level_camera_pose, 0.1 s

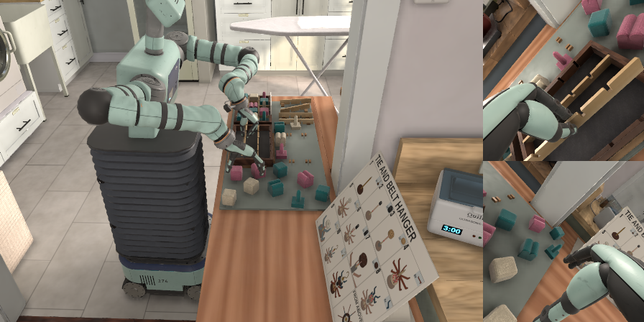R -9 705 970, 0 100 0, 100 0 -8, 81, tips 13 -10 103, 18 89 104, 3 90 105. L -3 781 1304, -26 97 0, -97 -26 3, 0, tips 13 -31 105, 19 -43 106, 3 -44 106. Base. Camera 849, -1 57 82, 100 3 0
R498676492500600500600500492081t500500500i500500500m500500500 L499695576474597500403474503000t500500500i500500500m500500500 B500500500

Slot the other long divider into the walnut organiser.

L500696576474597501403474501000t501490497i499506498m500504498
